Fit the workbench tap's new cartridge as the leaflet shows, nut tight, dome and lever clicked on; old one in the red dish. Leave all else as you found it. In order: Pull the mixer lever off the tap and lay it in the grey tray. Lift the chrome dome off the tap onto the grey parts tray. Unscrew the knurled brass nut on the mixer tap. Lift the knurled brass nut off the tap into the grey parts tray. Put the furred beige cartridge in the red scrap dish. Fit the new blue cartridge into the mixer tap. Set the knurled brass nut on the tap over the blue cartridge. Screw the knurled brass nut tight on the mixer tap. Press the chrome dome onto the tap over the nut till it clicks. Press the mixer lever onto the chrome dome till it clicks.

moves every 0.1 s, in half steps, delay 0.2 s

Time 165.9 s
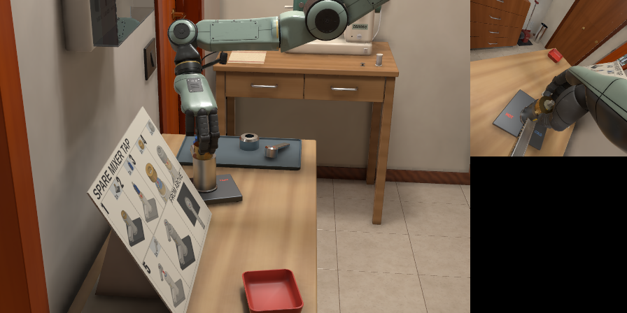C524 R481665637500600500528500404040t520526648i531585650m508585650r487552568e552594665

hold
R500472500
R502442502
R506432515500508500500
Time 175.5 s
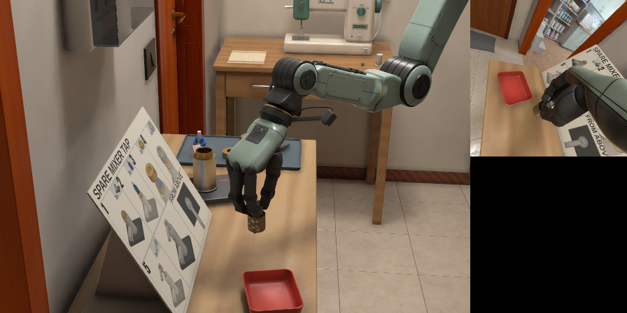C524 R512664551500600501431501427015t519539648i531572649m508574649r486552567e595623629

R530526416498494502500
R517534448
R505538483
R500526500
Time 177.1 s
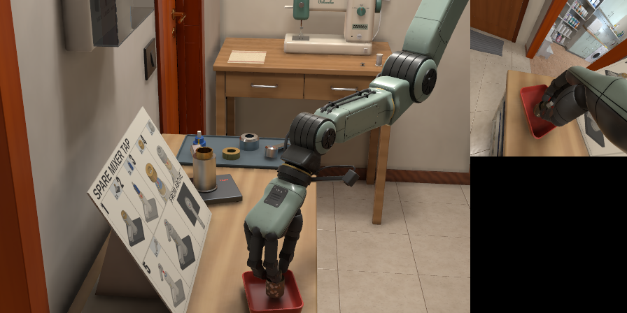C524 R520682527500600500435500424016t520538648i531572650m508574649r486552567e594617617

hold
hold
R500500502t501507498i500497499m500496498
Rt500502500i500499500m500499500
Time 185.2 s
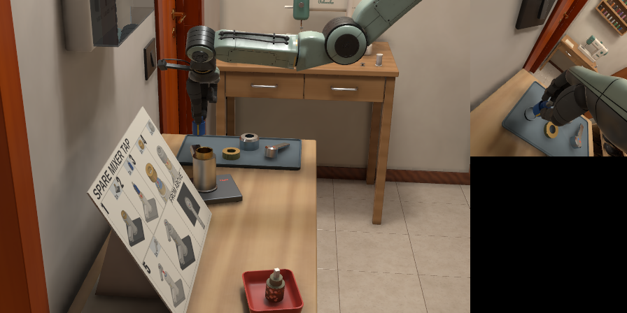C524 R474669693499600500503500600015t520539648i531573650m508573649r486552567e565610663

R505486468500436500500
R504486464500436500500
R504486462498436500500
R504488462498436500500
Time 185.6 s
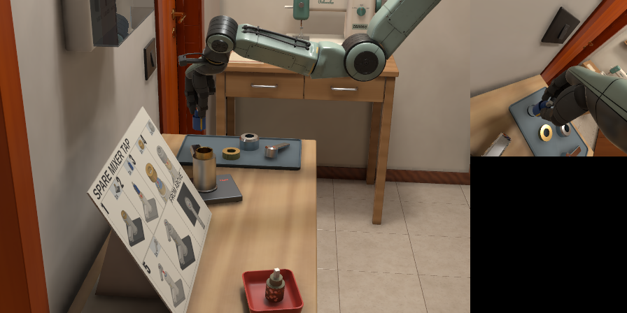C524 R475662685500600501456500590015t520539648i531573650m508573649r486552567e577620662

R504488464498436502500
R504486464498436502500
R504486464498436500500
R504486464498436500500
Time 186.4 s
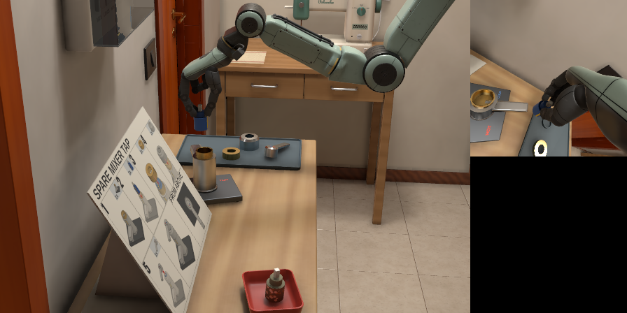C524 R477656670500600501402500518015t520539648i531573650m508573650r486552567e589627666

R504486464496436499500
R504486462496436499500
R502486462498436500500
R504486464498436498500
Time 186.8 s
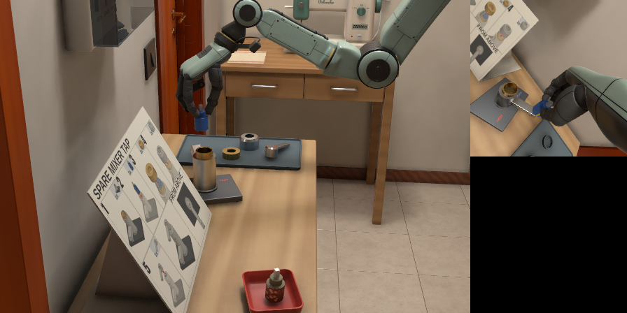C524 R478653662500600501405500469015t520539648i531573650m508573650r486552567e585625669

R504486464498436498500
R504486462498436498500
R504486462498436498500
R504486462498436498500
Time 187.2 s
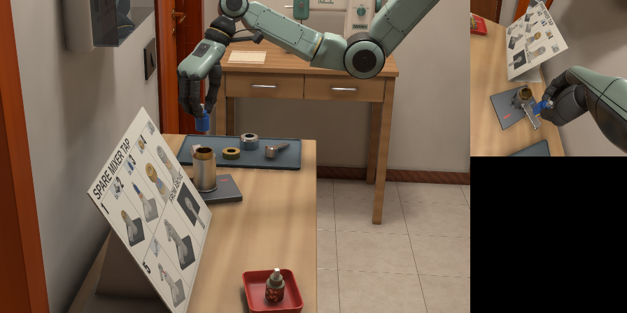C524 R479650653499600501431500427015t520539648i531573650m508573650r486552567e576619670

R504486462498436498500
R504486464498436498500
R504488464498438498500
R503504468500446498500
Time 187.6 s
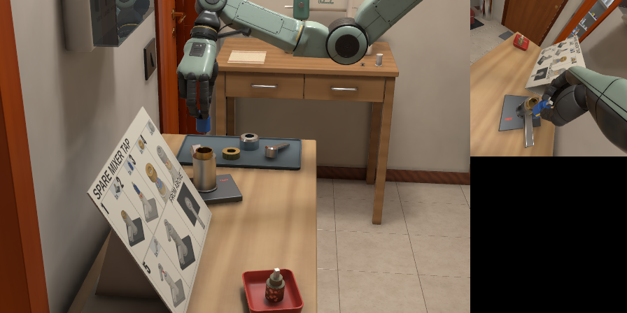C524 R480647645499600501474500403015t520539648i531573650m508573650r486552567e565609669

R504524474500458498500
R502536486500476500500
R501538496500492500500
R502524500
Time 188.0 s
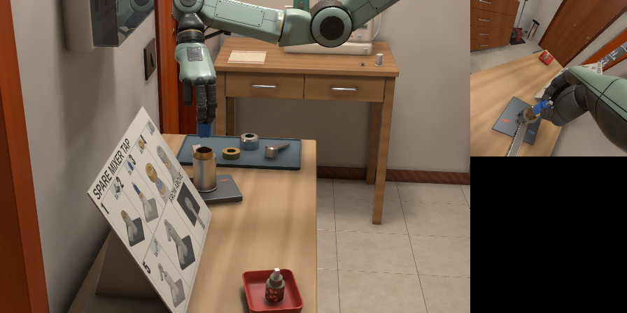C524 R481648637500600500522500402015t520539648i531573650m508573650r486552567e555598665

R502508502
hold
hold
R498512500
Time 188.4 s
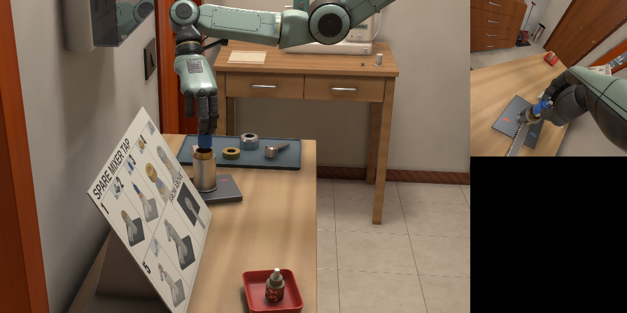C524 R481653637500600500525500403015t520539648i531573650m508573650r486552567e554597664

R496524499
R498524500
R500520500
R500520502
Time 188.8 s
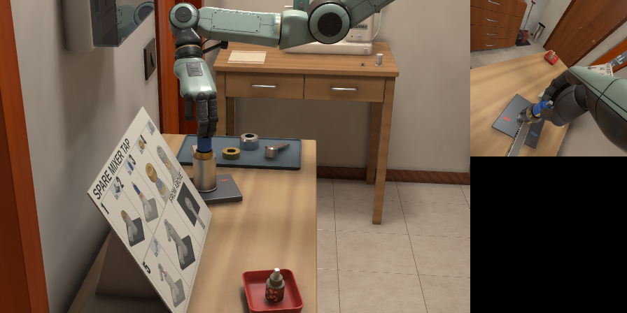C524 R481656636500600500525500403015t520539648i531573650m508573650r486552567e554596664

R500520502
R500520500
R500520500
R500512500
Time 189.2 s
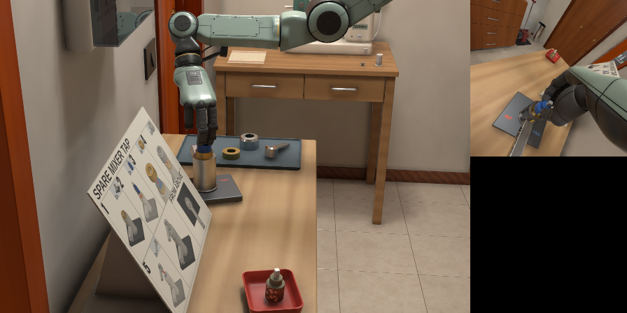C524 R481661637500600500525500403015t520539648i531573650m508573650r486552567e553596665

hold
hold
R500500500500498500500t501510497i499494498m500496498
R500498500t500503499i500498499m500499499
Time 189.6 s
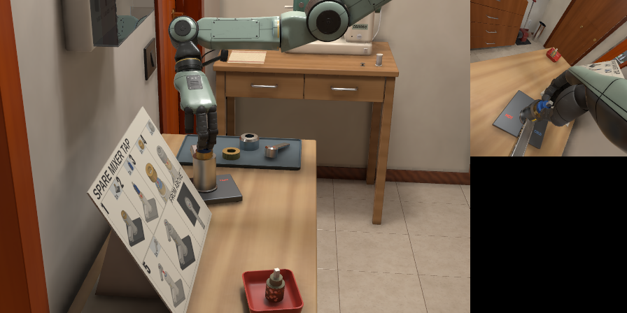C524 R481663637500600500525500403015t520539648i531573650m508573649r486552567e553595665

Rt500499500i500501500m500501500
R500498500
Ri500501500m500501500
Rt500499500i500501500m500501500
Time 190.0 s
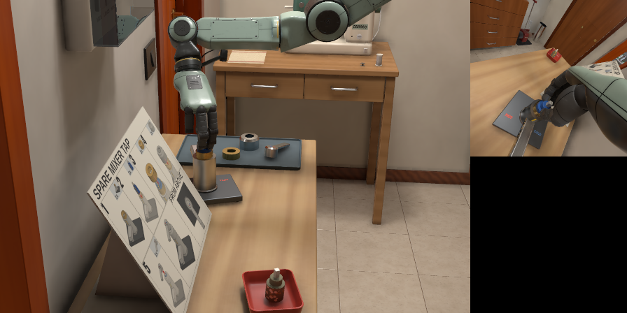C524 R481663637500600500526500403016t519538648i531573650m508573649r486552567e553595665

Rt500497500i500503500m500503500
Rt500493500i500507500m500508500r500498504
Rm500507500r500498506
Rt500496500r500499506
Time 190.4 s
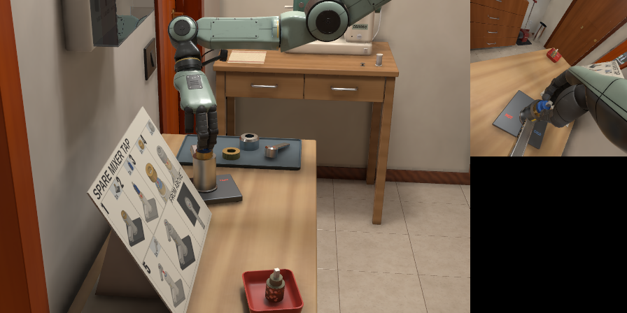C524 R481663637500600500526500403022t519535648i531576650m508576649r486552567e553595665

R500494500t500499500m500501500r500499507
R500474500t500497500i499503500m500503500r500499506
R502452502500502500500t500493500i499507500m500507500r500498505
R506434513500506500500t500490500i500510500m500510500r500499503
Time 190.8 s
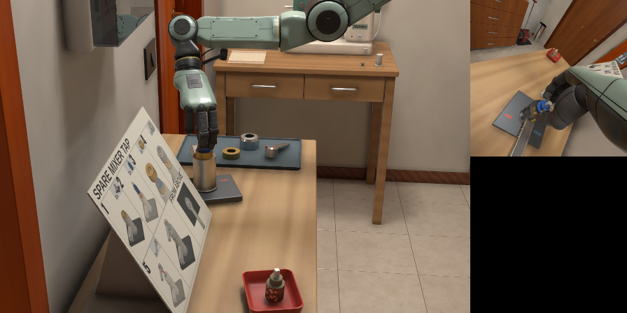C524 R481662637500600500526500403033t519530648i531582650m508582649r487550575e553595665

R510434528500512500500t500490500i500510500m500510500
R517468556500528498500
R523510579498544498500
R526532589498550498500
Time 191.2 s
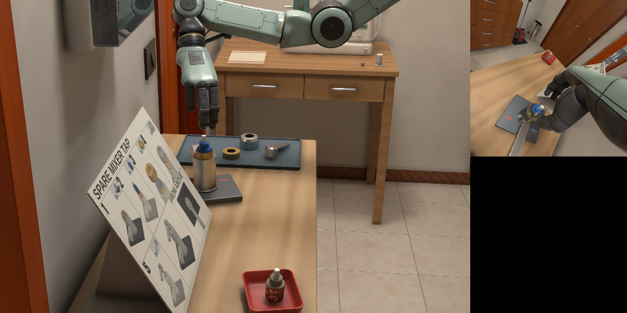C524 R482648641499600500518500402054t519520648i531593650m508593650r487548579e556599666

R527536592500550500500
R527538592500548500500
R528538590500548500500
R526538589502550498500
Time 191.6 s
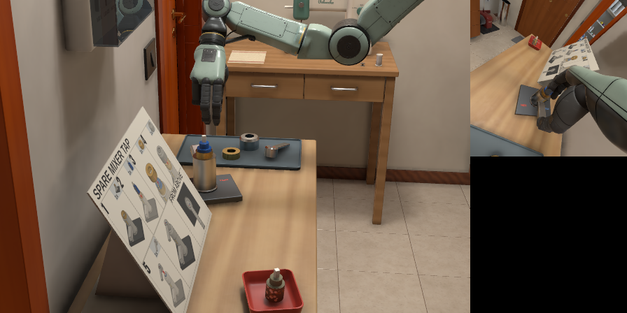C524 R487654658500600500485500401058t519518648i531595650m508595650r487548579e569613675

R526538589502548498500
R526542587500548500500
R523548579502546500500
R515564553502530500500
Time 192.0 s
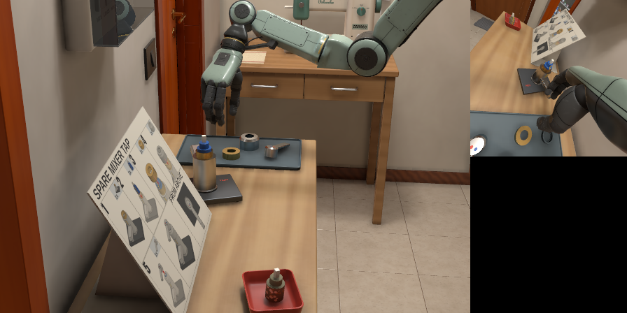C524 R493663681500600499446500416058t519518648i531595650m508595650r487548579e583622681

R508578526502512500500
R503568509
R500548502
R500524500
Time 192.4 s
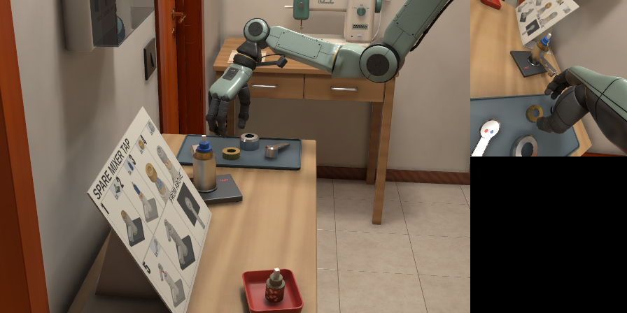C524 R496678691501600499430500428058t519518648i531595650m508595650r487548579e592627683

hold
R500500498
hold
hold
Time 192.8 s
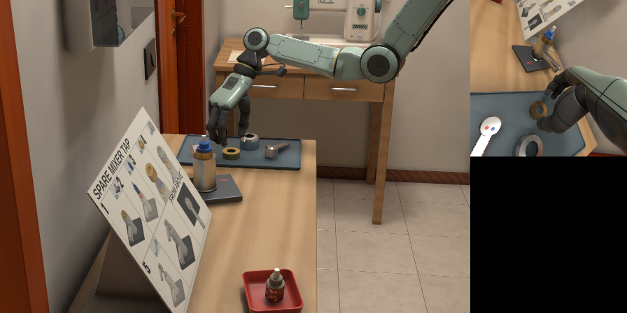C524 R496682691500600500431500428058t519518648i531595650m508595650r487548579e592627683

hold
R502522500t500503500i500497500m500497500
R502542500t500504500i500499500m500499500
R500546500t501508500i500497500m500497500r500500498
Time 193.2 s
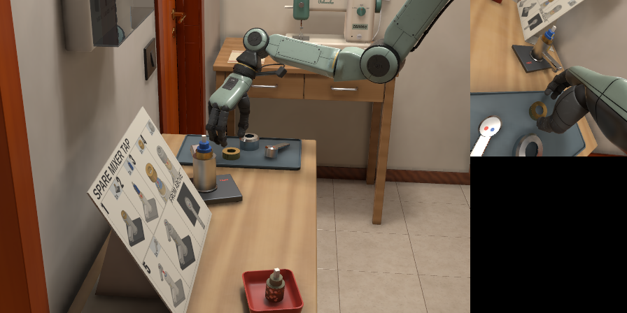C524 R496683691500600500431500428058t519518648i531595650m508595650r487548579e592627683

R500540500t500501500r500500501
R500524498t500503500i500497500m500498500r500500499
Rt500497500i500499500r500500501
hold
